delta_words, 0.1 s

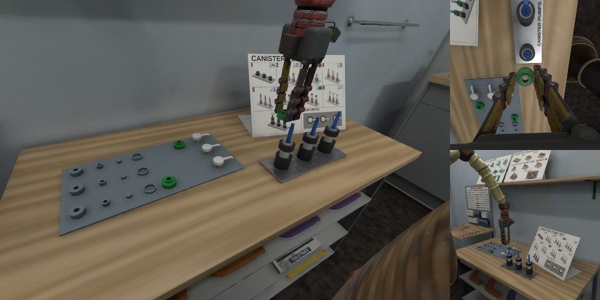R 165 199 474, -1 100 1, 49 1 -87, 36. Base. Camera 397, 3 57 82, 100 -6 0

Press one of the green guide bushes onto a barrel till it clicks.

R right 14 down 4 tipaway 0 close 10 B500500500
